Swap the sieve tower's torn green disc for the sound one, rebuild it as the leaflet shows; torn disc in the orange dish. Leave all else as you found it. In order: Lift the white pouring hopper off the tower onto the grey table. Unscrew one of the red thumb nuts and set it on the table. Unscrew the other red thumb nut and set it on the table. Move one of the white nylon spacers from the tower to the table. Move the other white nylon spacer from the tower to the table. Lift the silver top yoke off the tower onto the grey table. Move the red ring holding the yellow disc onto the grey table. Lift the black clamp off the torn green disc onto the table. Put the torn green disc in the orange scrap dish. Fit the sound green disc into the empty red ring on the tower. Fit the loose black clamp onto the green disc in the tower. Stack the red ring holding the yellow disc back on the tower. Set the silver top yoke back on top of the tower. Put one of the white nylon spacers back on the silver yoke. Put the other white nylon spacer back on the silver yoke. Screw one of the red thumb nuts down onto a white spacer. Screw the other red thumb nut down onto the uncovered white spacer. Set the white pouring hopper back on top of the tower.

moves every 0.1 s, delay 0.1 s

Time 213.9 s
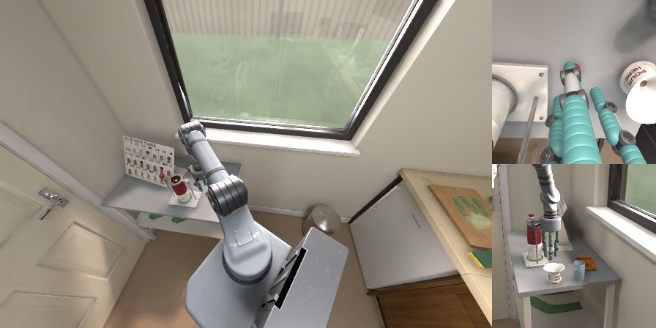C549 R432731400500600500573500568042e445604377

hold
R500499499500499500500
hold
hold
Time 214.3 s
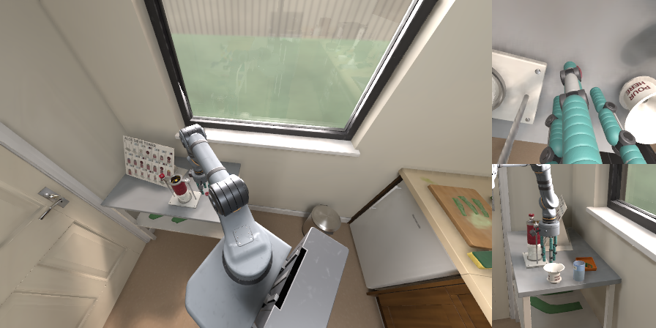C549 R432735399500600500563500578042e445607377

R500513500
R500524500
R499523500
R499516500500500500480
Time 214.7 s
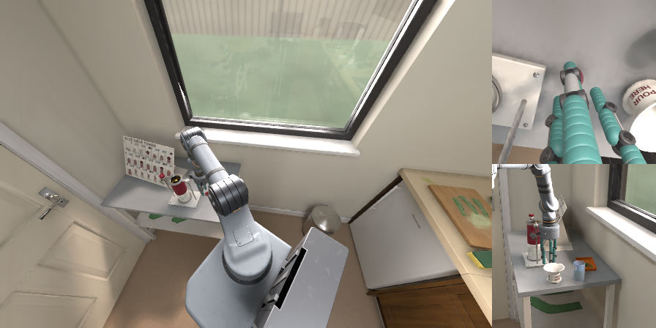C549 R432740399500600500563500578042e444612378

R500510500
R501506500
hold
hold
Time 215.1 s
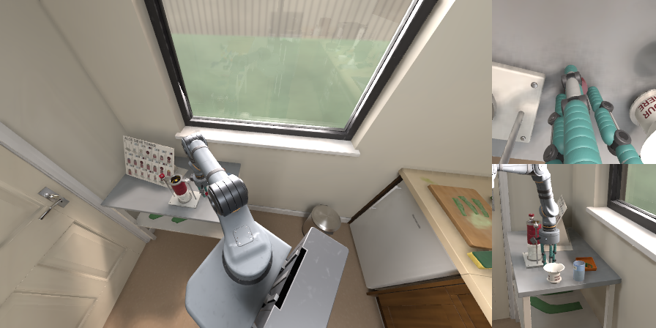C549 R432745399500600500563500578029e444618378

hold
hold
hold
R500493500500500500490
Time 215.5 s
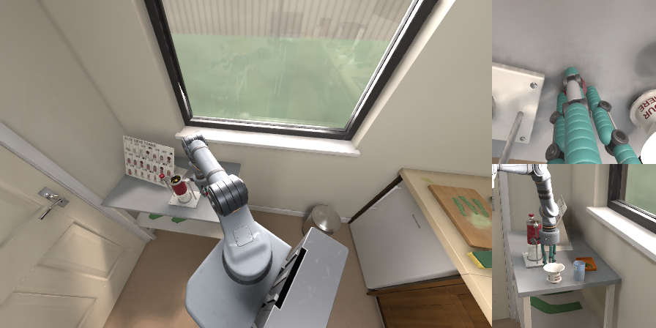C549 R432745399500600500563500578028e444618378

R499484501500499500500
R497475508500490500500
R496469515500479500500
R494459518500470500500
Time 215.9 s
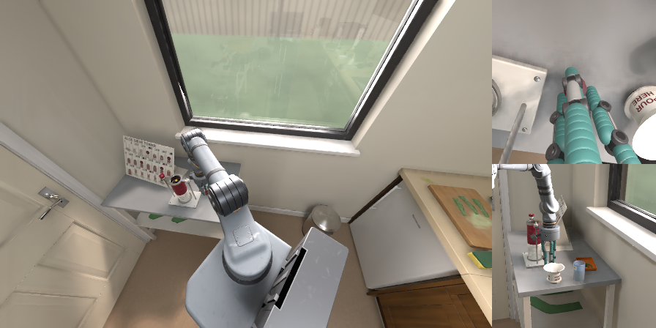C549 R432737402500600500554500584027e445609378

R492452516500466500500
R492448510499464500500
R492447506499463500500
R492446503500463499500
